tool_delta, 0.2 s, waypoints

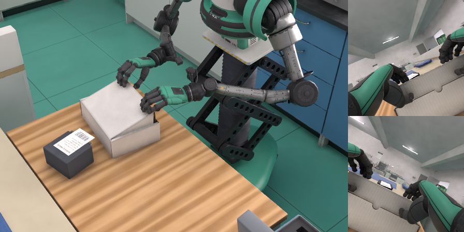R -168 1029 1435, -46 67 -58, -60 -72 -35, 34, tips 15 25 123, 21 72 125, 4 75 125, -12 76 122, -27 72 109. L -91 1028 1307, -74 66 -12, 59 72 36, 36, tips 16 -23 124, 21 -72 125, 4 -74 126, -13 -80 121, -28 -72 109. Base. Camera 1144, 0 63 77, 100 0 0

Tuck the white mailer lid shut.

R501495498517499504501t500498500i500502500m500500500r500502500l500502500 L502506499483500496499t500500500i500499499m500500499r500499500l500500500
